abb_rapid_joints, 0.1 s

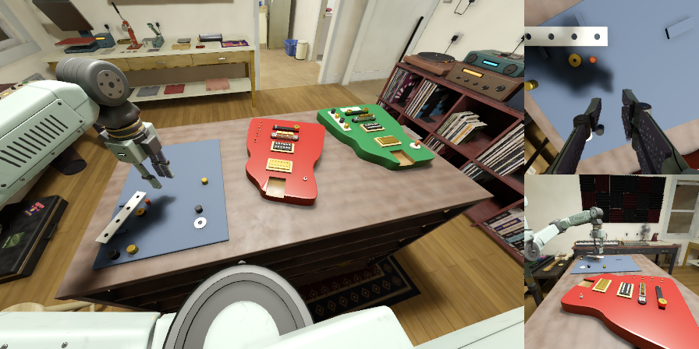R joints -85 107 70 112 67 101 -96, 604 177 106, 1 0 -100, 90 -44 1, 29. Torso joints 618. Base. Head -14 48. Camera 232 -19 466, 65 -16 -74, -24 -97 0
MoveAbsJ [-85.1,106.5,70.5,112.3,66.9,100.5,-96.5], vmax, fine, tool0;
g_MoveTo 29.1;
Set_torso [618.0];
Set_base [0.0,0.0,0.0];
Set_head [-13.9,48.0];

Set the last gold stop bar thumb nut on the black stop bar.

MoveAbsJ [-91.8,104.5,70.9,112.0,69.1,101.5,-89.0], vmax, fine, tool0;
Set_torso [616.9];
Set_head [-13.8,48.0];
